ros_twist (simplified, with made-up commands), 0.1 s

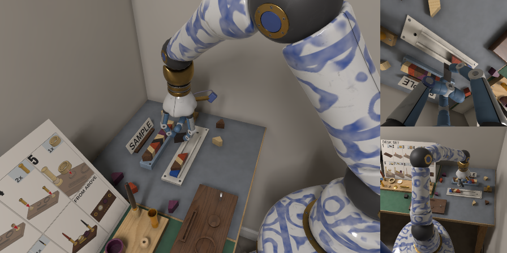R 431 -265 100, 1 0 -100, 24 97 0, 31, tips 0 28 102, 18 10 148, -18 10 147. Base. Camera 348 259 606, 8 -73 -67, -100 -9 -2

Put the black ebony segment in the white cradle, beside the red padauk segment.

twist: {linear: {x: -0.021, y: -0.005, z: -0.124}, angular: {x: 0.00, y: 0.00, z: 0.00}}
gripper: {position: 0.016}
thumb: {thumb_x: 0.000, thumb_y: 0.000, thumb_z: 0.000}
index: {index_x: 0.000, index_y: 0.000, index_z: 0.000}
middle: {middle_x: 0.000, middle_y: 0.000, middle_z: 0.000}
cmd_vel: {linear: {x: 0.000, y: 0.000}, angular: {z: 0.00}}
